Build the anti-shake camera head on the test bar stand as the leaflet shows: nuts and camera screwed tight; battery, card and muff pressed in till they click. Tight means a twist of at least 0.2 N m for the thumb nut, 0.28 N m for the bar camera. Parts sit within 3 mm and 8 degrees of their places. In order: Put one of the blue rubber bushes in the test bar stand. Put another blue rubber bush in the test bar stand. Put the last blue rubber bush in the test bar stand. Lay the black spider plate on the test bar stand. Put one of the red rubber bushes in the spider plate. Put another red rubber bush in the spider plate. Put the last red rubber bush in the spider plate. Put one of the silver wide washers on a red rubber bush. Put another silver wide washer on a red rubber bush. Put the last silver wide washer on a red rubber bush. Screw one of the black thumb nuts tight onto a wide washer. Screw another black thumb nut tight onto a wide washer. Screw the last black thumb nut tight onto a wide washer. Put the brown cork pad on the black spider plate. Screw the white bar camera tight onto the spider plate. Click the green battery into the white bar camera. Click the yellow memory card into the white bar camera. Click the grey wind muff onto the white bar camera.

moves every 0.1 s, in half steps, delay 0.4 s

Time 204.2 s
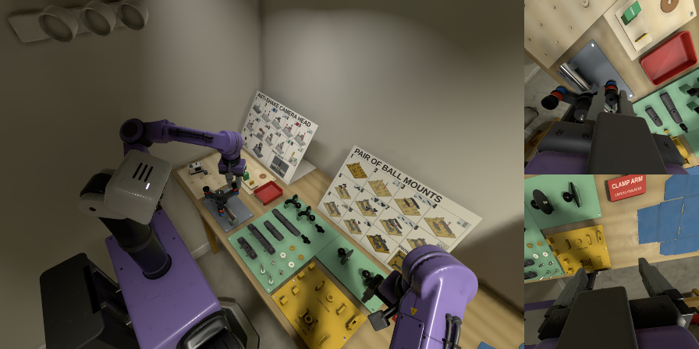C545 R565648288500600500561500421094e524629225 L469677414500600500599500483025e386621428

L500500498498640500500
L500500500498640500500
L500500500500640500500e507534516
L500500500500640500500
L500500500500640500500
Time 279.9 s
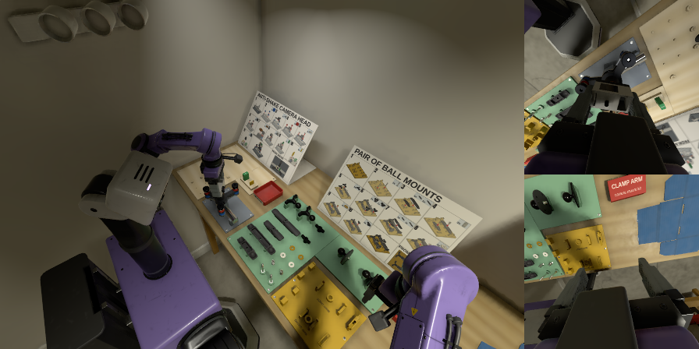C545 R565648288500600500561500421094e523630225 L455668403500600500521500598064e384643436

L500500500500570500500
hold
hold
hold
hold
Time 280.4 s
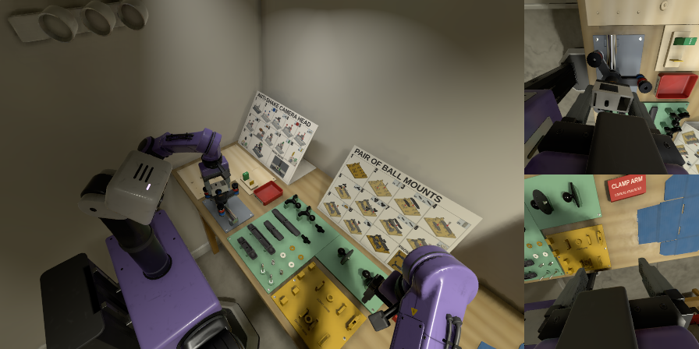C545 R565648288500600500561500421094e524630225 L455668403500600500595500533064e388649438

L500500500500500500517
hold
hold
hold
L498500500500490500500
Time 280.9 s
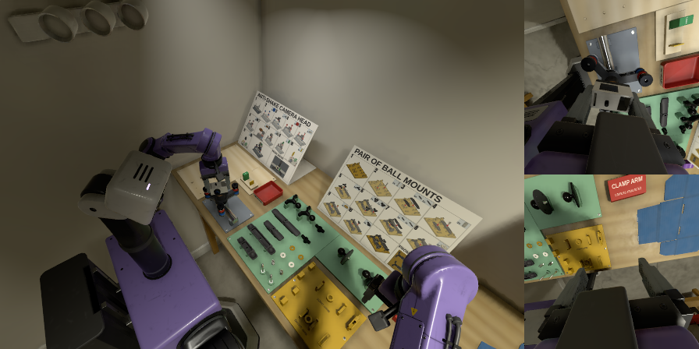C545 R565648288500600500561500421094e524630225 L455668403500600500597500523074e388649438

L498500500500450500500
L500500500500406500500
L500498500500374500500e488478493
L500498500500364498500
L500498500500362498500
L500500500500360500500
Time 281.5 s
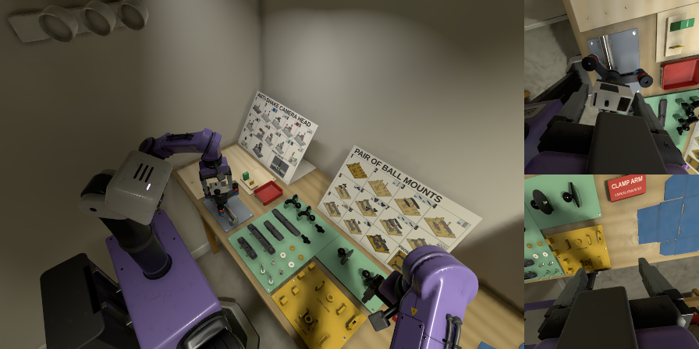C545 R565648288500600500561500421094e524630225 L455668403500600500595500531081e387649438

L500500500500360500500
L500500500500360500500e488482493
L500500500500362500500
L500500500500362500500
L500500500500362500500
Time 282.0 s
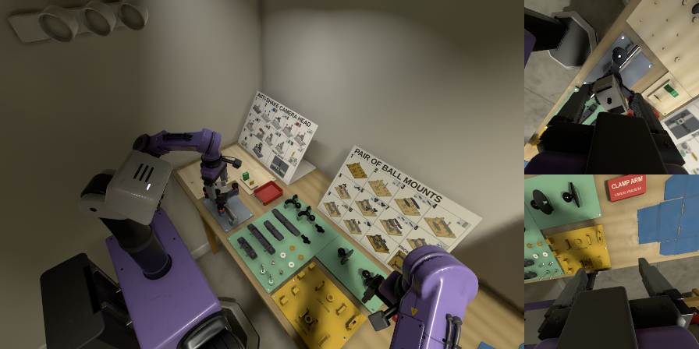C545 R565648288500600500561500421094e524630225 L455668403500600500517500599081e384642436

L500498500500360500500
L500498500500360500500e488482491
L500498500500366500500
L500500500500384500500
L500500500500410500500
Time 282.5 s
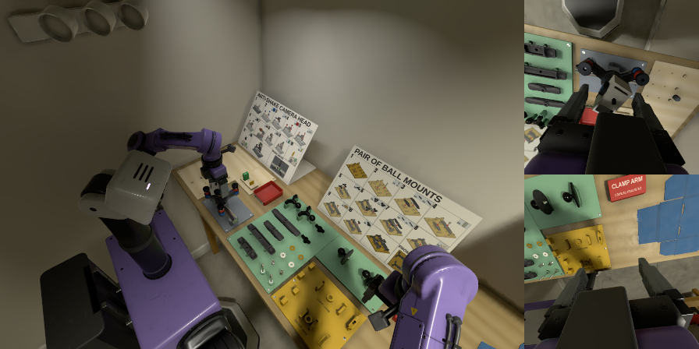C545 R565648288500600500561500421094e524630225 L455668403500600500423500564081e381638434

L498500500500446500500
hold
hold
L500500500
L500500500500500500477
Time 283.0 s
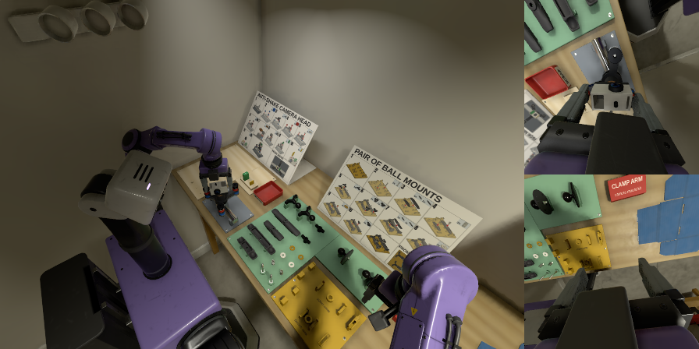C545 R565648288500600500561500421094e524630225 L455668403500600500401500487081e379635433

hold
hold
hold
hold
L500500500500530500493
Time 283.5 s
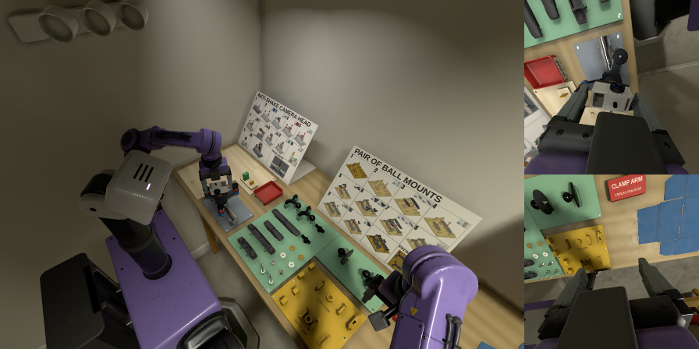C545 R565648288500600500561500421094e524630225 L455668403500600500403500477079e379635432

L500500500500574500504
L500500500500614500500e512520511
L500500500502632500500
L500500500502638500500
L500500500500640500500
L500500500500640500500
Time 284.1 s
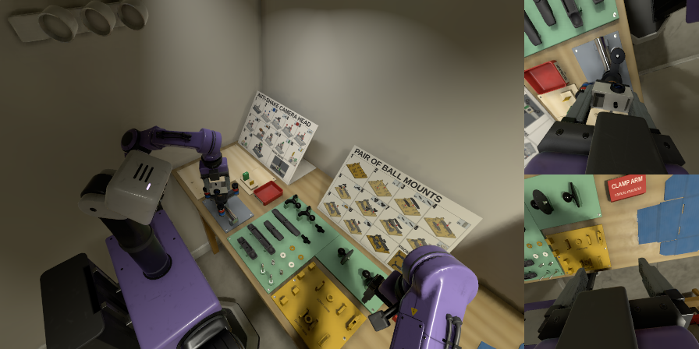C545 R565648288500600500561500421094e524630225 L455668403500600500400500492064e379635433

L500500500500640500500e514524511
L500500500500640500500
L500500500500640500500
L500500500500638500500
L500500500500638500500
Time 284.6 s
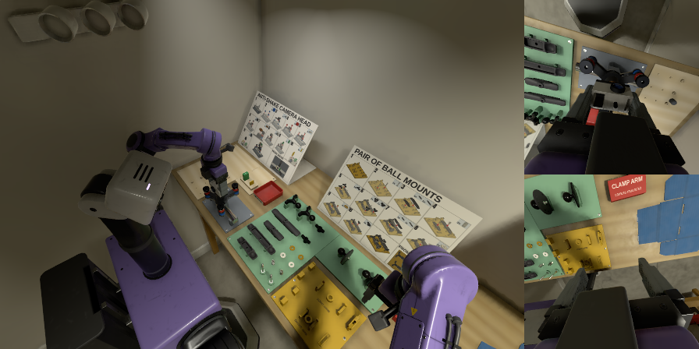C545 R565648288500600500561500421094e524630225 L455668403500600500441500581064e382639435

L500500500500638500500e518526509
L500500500500640500500
L500500500500626500500
L500500500500604500500
L500500500500568500500
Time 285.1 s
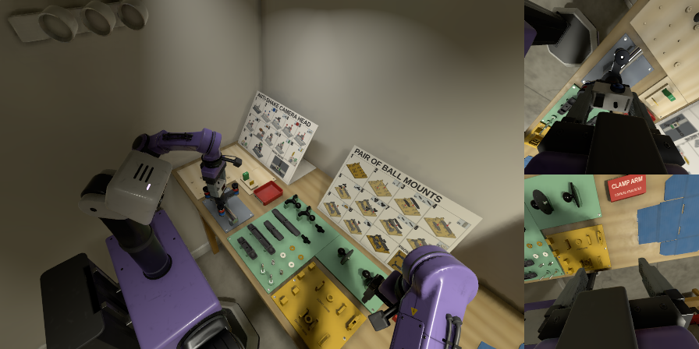C545 R565648288500600500561500421094e524630225 L455668404500600500549500587064e385645437

L500500500500536500500
hold
hold
hold
L500500500500500500517
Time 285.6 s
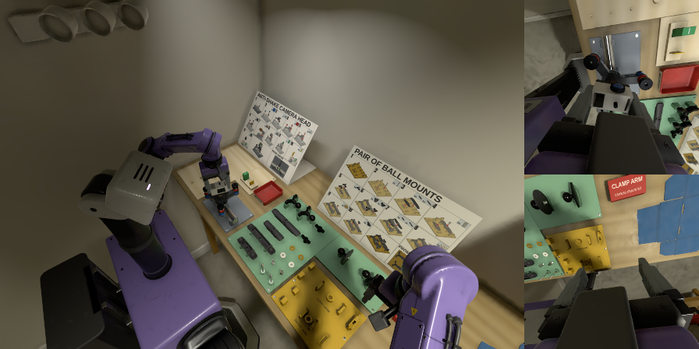C545 R565648288500600500561500421094e524630225 L455668404500600500595500530064e387649438

hold
hold
hold
L500500500500490500500
L500500500500450500500
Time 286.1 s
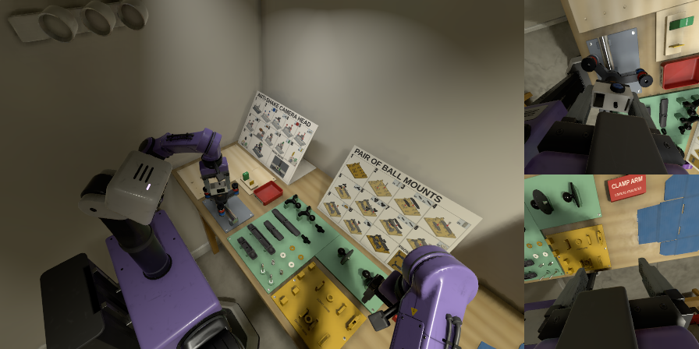C545 R565648288500600500561500421094e524630225 L455668404500600500597500524081e387649438

L500500500500404500500
L500500500500374498500e484480493
L500498500500364498500
L498498498500362498500
L498498500500360500500
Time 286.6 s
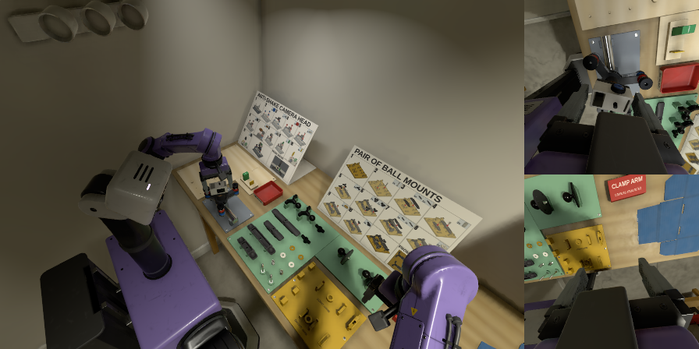C545 R565648288500600500561500421094e524630225 L455668404500600500592500539081e387648438

L500500500500360500500e488482493
L500500500500360500500
L500500500500362500500
L500500500500362500500
L500500500500362500500
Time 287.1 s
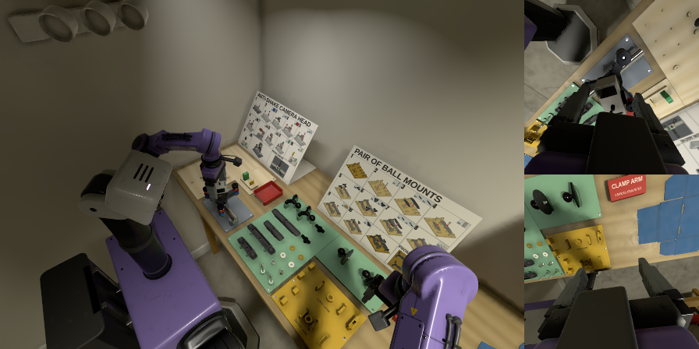C545 R565648288500600500561500421094e524630225 L455668403500600500515500599081e384643436

L500500500500360500500e488482491
L500500500500360500500
L500500500500366500500
L500498500500384500500
L500498500500408500500
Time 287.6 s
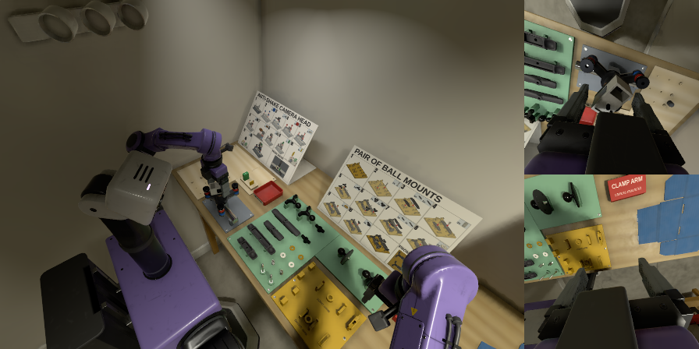C545 R565648288500600500561500421094e523630225 L455668403500600500422500563081e381639434

L500498500500444500500
L500500500
hold
hold
L500500500500500500477
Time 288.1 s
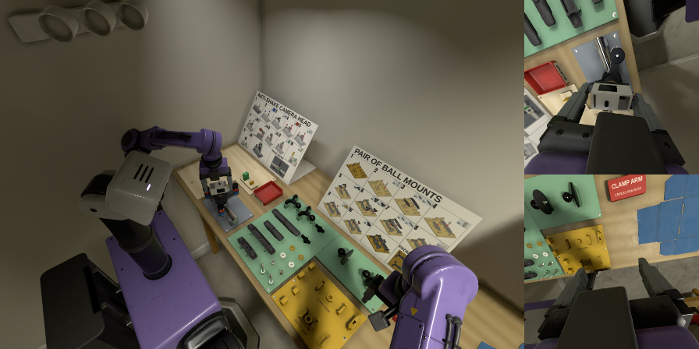C545 R565648288500600500561500421094e523630225 L455668403500600500402500481081e379635432

hold
hold
hold
L500500500500500500493
L500500500500530500504e504510506
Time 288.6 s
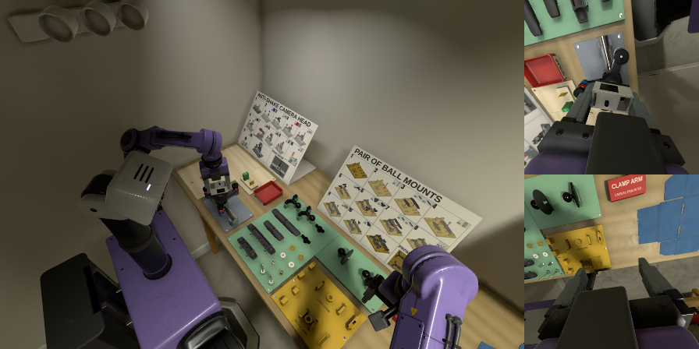C545 R565648288500600500561500421094e523630225 L455668403500600500403500474064e379634432

L500500500500574500500
L500500500500614500500
L500500500500632500500
L500500500500638500500
L500500500500640500500e514522511
L500500500500640500500
L500500500500640500500
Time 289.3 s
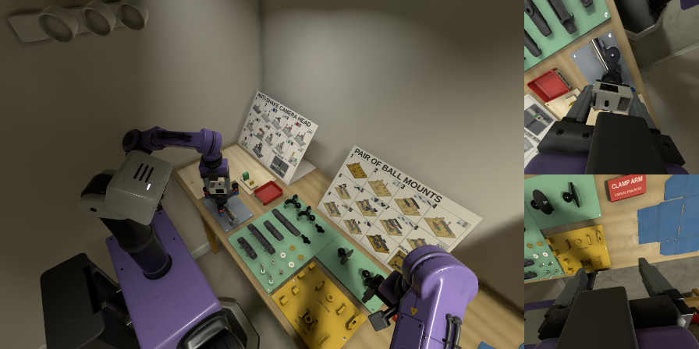C545 R565648288500600500561500421094e524630225 L455668403500600500402500519064e380637433

L500500500500638500500
L500500500500638500500e512526511
L500500500500638500500
L500500500500640500500
L500500500500640500500
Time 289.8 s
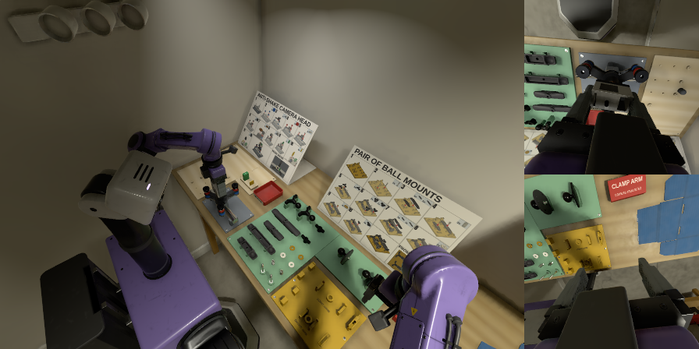C545 R565648288500600500561500421094e524630225 L455668403500600500467500594064e383641435

L500500500500640500500
L500500500500626500500
L500500500500604500500e514522507
L500500500500570500500
L500500500500538500500
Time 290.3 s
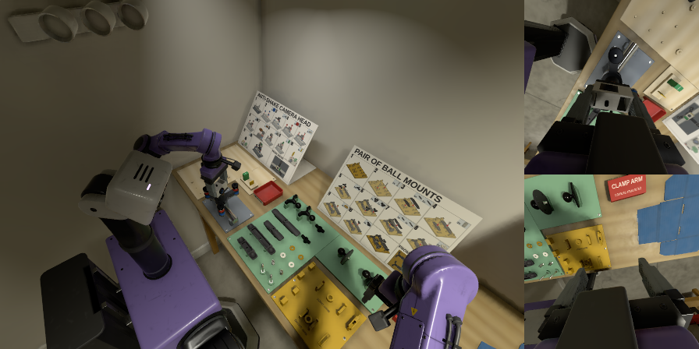C545 R565648288500600500561500421094e523630225 L455669403500600500564500576064e385646437

hold
hold
hold
L500500500500500500517
hold
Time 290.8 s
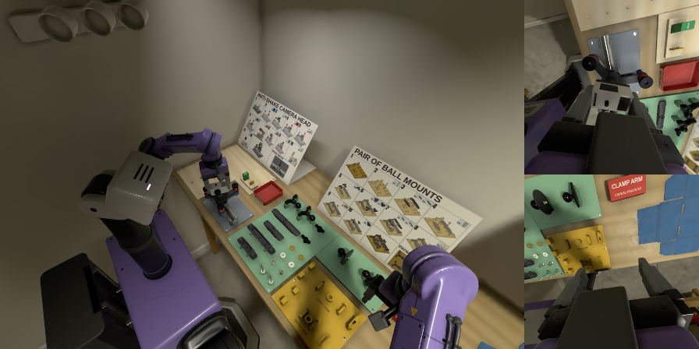C545 R565648288500600500561500421094e523630225 L455669403500600500596500527064e387649438

hold
hold
L500500500500490500500
L500500500500448500500
L500500500500404500500
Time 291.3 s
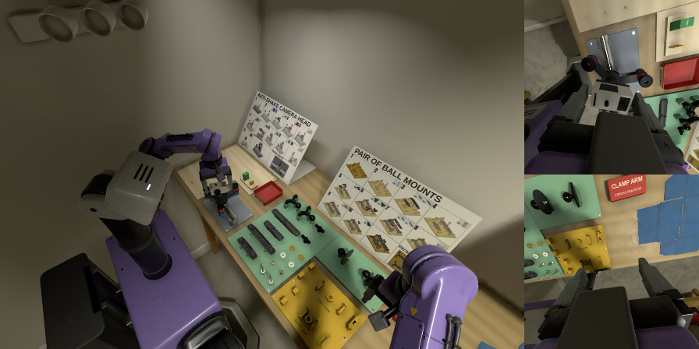C545 R565648288500600500561500421094e523630225 L455669403500600500597500525081e387649438

L498498500500374500500
L498498500500364500500e484478493
L500498500500362498500
L500500500500360498500
L500500500500360500500
L500500500500362500500
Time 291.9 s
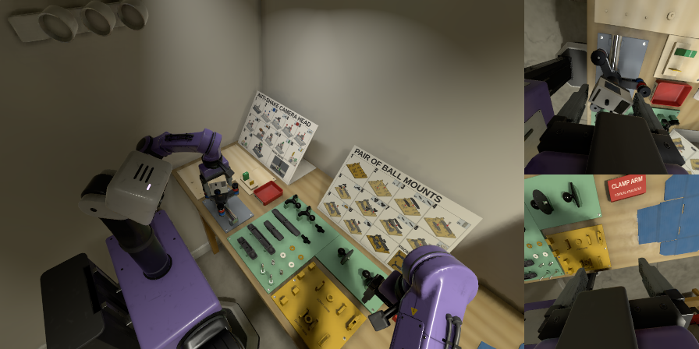C545 R565648288500600500561500421094e523630225 L455669403500600500569500572081e385645437

L500500500500362500500e490484494
L500500500500362500500
L500500500500360500500
L500498500500360500500
L500498500500360500500
